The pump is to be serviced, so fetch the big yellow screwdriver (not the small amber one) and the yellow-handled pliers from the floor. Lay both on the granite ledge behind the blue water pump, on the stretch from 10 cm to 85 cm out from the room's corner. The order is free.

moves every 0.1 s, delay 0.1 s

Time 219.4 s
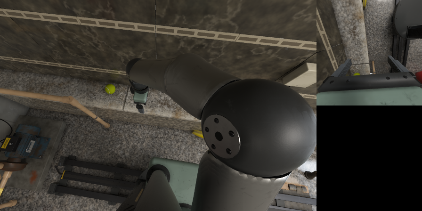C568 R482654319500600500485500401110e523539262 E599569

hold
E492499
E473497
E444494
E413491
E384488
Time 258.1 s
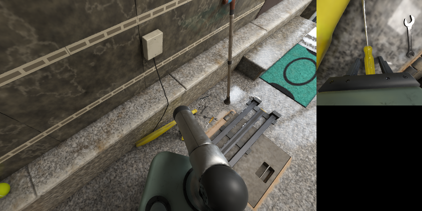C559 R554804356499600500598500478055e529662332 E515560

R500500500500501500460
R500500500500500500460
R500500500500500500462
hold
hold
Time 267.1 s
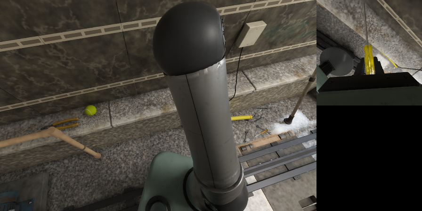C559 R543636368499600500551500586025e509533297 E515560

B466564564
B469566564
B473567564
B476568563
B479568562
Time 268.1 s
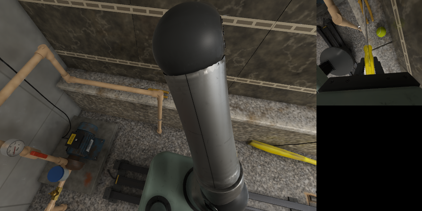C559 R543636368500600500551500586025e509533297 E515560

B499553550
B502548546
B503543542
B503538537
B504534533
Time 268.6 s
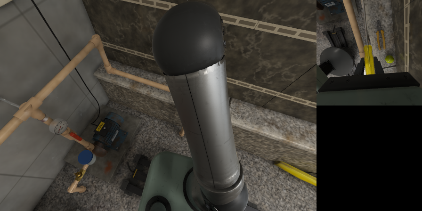C559 R543636368500600500551500586025e509533297 E515560

B505528529
B505523524
B503518519
B502513514
B502508509
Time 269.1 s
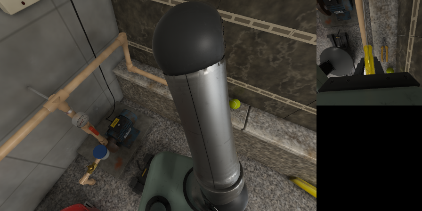C559 R543636368500600500551500586025e509533297 E515560

hold
hold
hold
hold
hold
R495500514
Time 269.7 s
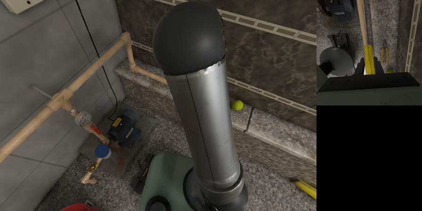C559 R543636368499600500551500586025e509533297 E515560

R490500530500499500500
R487502541
R486503546
R484509548500499500500
R485516545
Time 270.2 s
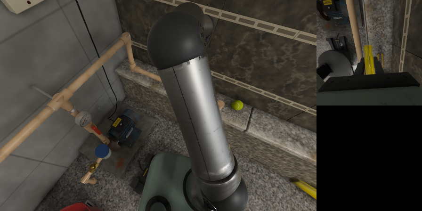C559 R537637387500600499550501587025e505546312 E515560

R487525541501499500500
R488533536
R490541528501499500500
R494547520
R497550511
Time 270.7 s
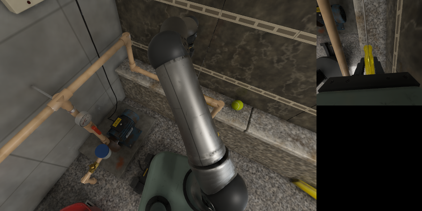C559 R530654406500600499548501588025e504565327 E515560

R498551505
R500551502e501525513
R500551501e502526513
R500551500e501528512
R500550500e502529511
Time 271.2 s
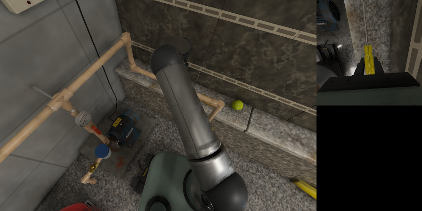C559 R530683408500600500548500588025e504581335 E515560

R500543500
R500536500
R500526500
R500517499
R500507500
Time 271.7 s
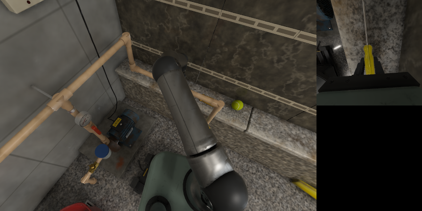C559 R530703408500600500548500588025e505592339 E515560

hold
R500500500
hold
R500500500500500500524
hold
hold
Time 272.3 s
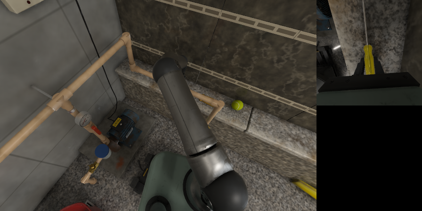C559 R530704408500600500548500588043e506592339 E515560

hold
R500498500
R500488499
R500476499500500500540
R500465500500500500540
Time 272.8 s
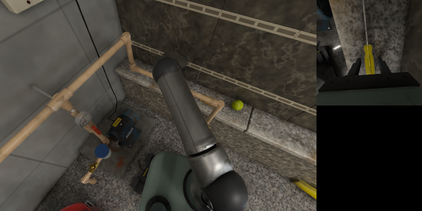C559 R530700408500600500548500588052e505588338 E515560

R501458500500500500540
R500454500500500500520
R500452500
R500452500e502472489
R501452500
